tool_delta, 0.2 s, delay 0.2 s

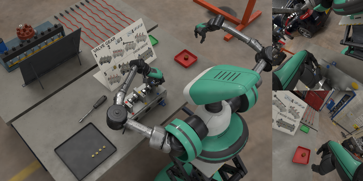R 363 1155 1271, 0 100 0, -43 0 90, 23, tips 15 21 125, 15 73 125, 6 44 74, -10 40 66, -21 39 59. L 91 1251 988, 1 100 -1, -97 0 -24, 0, tips 18 -35 105, 19 -56 108, 7 -43 72, -10 -41 64, -21 -39 58. Base. Camera 1404, -1 80 61, 100 2 0

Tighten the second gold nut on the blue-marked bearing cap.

R501499500500500500499t500500500i500500500m500500500r500500500l501500500 L501501499500500497508t499504501i499493500m500500502r500500502l500500502 B500500500
